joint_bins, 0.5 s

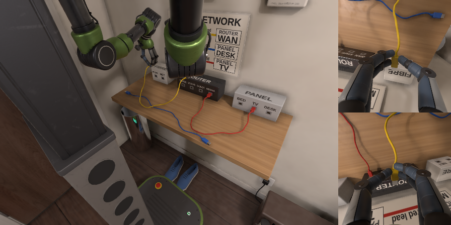R joints -45 19 77 -26 -112 -52, 451 104 990, 6 17 -98, -4 98 17, 6, tips 0 -13 144, 12 6 145, -12 14 146. L joints 12 -1 103 -34 -99 -100, 434 344 998, 0 -11 -99, -15 98 -11, 8, tips 0 15 144, 12 -8 146, -12 -13 146. Torso joints 829. Base. Camera -143 -390 1419, 51 56 -65, 68 -73 -9

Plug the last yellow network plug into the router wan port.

126 145 108 122 127 112 0 128 128 128 128 128 128 128 128 128 127 130 130 129 135 115 0 128 128 128 128 128 128 128 128 128 128 128 128 128
